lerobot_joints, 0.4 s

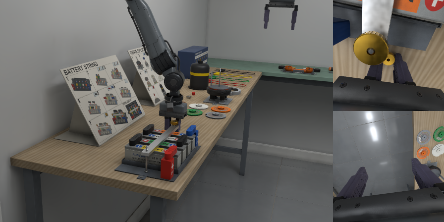R joints 118 -3 -124 118 -47 10 -153, 320 18 422, 0 0 -100, 0 100 0, 94. L joints -19 57 -74 92 7 -33 78, -16 341 22, 0 0 -100, 0 100 0, 25. Torso joints 769. Base. Camera -1301 -91 516, 90 32 -29, 34 -94 3
{"right_j1.pos": 117.9, "right_j2.pos": -3.4, "right_j3.pos": -123.7, "right_j4.pos": 118.4, "right_j5.pos": -47.0, "right_j6.pos": 9.6, "right_j7.pos": -153.1, "right_grip.pos": 100, "left_j1.pos": -19.0, "left_j2.pos": 56.8, "left_j3.pos": -74.2, "left_j4.pos": 91.9, "left_j5.pos": 6.7, "left_j6.pos": -33.2, "left_j7.pos": 77.8, "left_grip.pos": 27, "t1.pos": 768.6, "forward.pos": 0.0, "left.pos": 0.0, "turn_left.pos": 0.0}

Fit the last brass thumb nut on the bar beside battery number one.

{"right_j1.pos": 118.1, "right_j2.pos": -3.3, "right_j3.pos": -123.6, "right_j4.pos": 118.5, "right_j5.pos": -47.0, "right_j6.pos": 9.8, "right_j7.pos": -153.0, "right_grip.pos": 100, "left_j1.pos": -22.4, "left_j2.pos": 66.8, "left_j3.pos": -74.6, "left_j4.pos": 108.2, "left_j5.pos": 10.6, "left_j6.pos": -39.6, "left_j7.pos": 78.3, "left_grip.pos": 0, "t1.pos": 767.6, "forward.pos": -0.2, "left.pos": 0.0, "turn_left.pos": 0.0}
